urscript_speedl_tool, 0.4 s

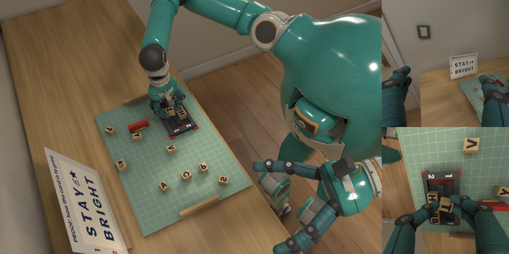R -108 827 726, 10 99 9, -89 13 -43, 20, tips 0 -19 145, 12 16 146, -12 19 147. L 105 522 245, -93 35 -10, -10 0 99, 126, tips 0 75 145, 12 -74 147, -12 -74 147. Base. Camera 904, -4 78 62, 100 5 0

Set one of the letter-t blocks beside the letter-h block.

speedl(in_tool([0.067, -0.078, 0.034, 0.08, 0.00, -0.61]), a=5) # right
rq_move(247) # right
set_thumb([0.000, 0.010, -0.002]) # right
set_index([0.000, -0.003, -0.001]) # right
set_middle([0.000, -0.005, -0.002]) # right
speedl(in_tool([0.000, 0.000, 0.000, 0.00, 0.00, 0.00]), a=5) # left
rq_move(0) # left
set_thumb([0.000, 0.000, 0.000]) # left
set_index([0.000, 0.000, 0.000]) # left
set_middle([0.000, 0.000, 0.000]) # left
set_base([0.000, 0.000, 0.000])
